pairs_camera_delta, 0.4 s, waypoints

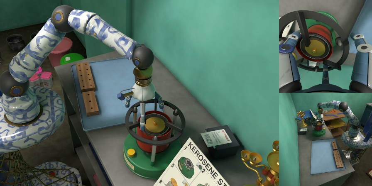R 17 75 1124, 2 77 64, 8 -64 76, 141, tips 0 -78 147, 69 40 147, -67 39 147. Base. Camera 1052, 4 -74 -68

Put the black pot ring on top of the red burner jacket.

position x=+0 y=-32 z=-28 grip=+1 thumb thumb_x=+0 thumb_y=+0 thumb_z=+0 index index_x=+0 index_y=+0 index_z=+0 middle middle_x=-1 middle_y=+0 middle_z=+0 | base forward=+0 left=+0 turn_left=+0.0
